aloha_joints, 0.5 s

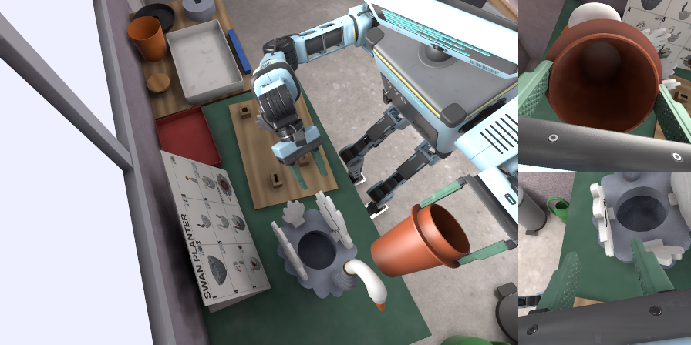R joints 113 12 -60 81 102 -74 -28, 535 94 270, -6 75 -66, 100 8 0, 52. L joints -13 105 95 122 -86 90 43, 439 346 433, 76 -8 -64, -11 -99 0, 100. Torso joints 381. Base. Camera 772 317 992, -16 -38 -91, -87 48 -5
[-0.229, 1.832, 1.658, 2.126, -1.495, 1.565, 0.747, 0.91, 1.969, 0.215, -1.043, 1.407, 1.778, -1.291, -0.486, 0.47, 0.381, 0.000, 0.000, 0.000]

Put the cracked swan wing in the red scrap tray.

[-0.229, 1.832, 1.659, 2.126, -1.496, 1.565, 0.748, 0.82, 1.919, 0.120, -1.094, 1.373, 1.693, -1.209, -0.478, 0.37, 0.381, 0.000, 0.000, 0.000]
